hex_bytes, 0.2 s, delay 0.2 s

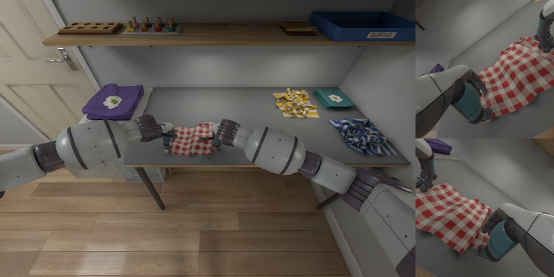R 48 658 540, 0 100 5, -4 -5 100, 36, tips 22 32 152, 30 86 154, 6 90 154. L -195 657 542, 1 100 -1, -6 -1 -100, 41, tips 22 -29 153, 30 -91 154, 6 -91 155. Base. Head 0 49. Camera 1494, 0 75 66, 100 0 0

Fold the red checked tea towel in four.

8007FB84D800800800A238008008008008008008008008007FE7FE84B800800800A15800800800800800800800800800800800800800800
